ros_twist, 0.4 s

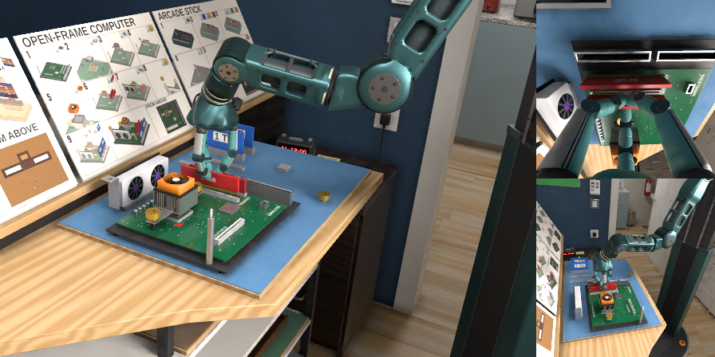R 503 -139 81, 0 7 -100, -50 86 6, 2, tips 0 -6 152, 6 3 152, -13 7 152. Base. Camera 478 946 563, -8 -91 -41, -100 5 7

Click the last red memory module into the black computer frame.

twist: {linear: {x: 0.006, y: -0.004, z: -0.015}, angular: {x: 0.00, y: 0.00, z: 0.00}}
gripper: {position: 0.007}
thumb: {thumb_x: 0.000, thumb_y: 0.000, thumb_z: 0.000}
index: {index_x: 0.000, index_y: 0.000, index_z: 0.000}
middle: {middle_x: 0.000, middle_y: 0.000, middle_z: 0.000}
cmd_vel: {linear: {x: 0.000, y: 0.000}, angular: {z: 0.000}}
